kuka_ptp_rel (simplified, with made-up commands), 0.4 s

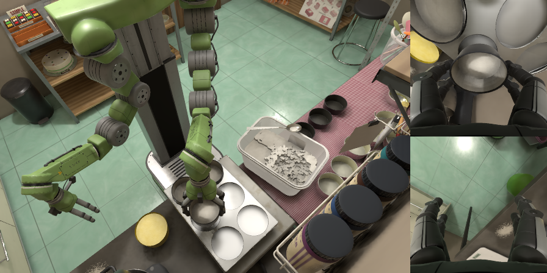R joints 70 -18 72 59 120 149 13, 218 -577 97, 0 0 -100, 81 59 0, 126, tips 18 -74 147, 18 74 147, -18 74 147, -18 -74 147. L joints -40 47 14 56 132 132 41, 565 -213 194, 17 -14 -98, 66 75 0, 88, tips 19 53 147, 18 -51 147, -18 -53 147, -18 55 146. Torso joints 633. Base. Camera 838 -344 1032, -48 31 -82, 63 77 -8

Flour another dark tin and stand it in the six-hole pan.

R: PTP_REL {A1 -0.04, A2 0.16, A3 -0.13, A4 -0.09, A5 0.03, A6 -0.05, A7 0.07}
L: PTP_REL {A1 0.14, A2 0.75, A3 -0.89, A4 -0.93, A5 0.98, A6 -0.68, A7 0.91}
L: GRIP(73.1)
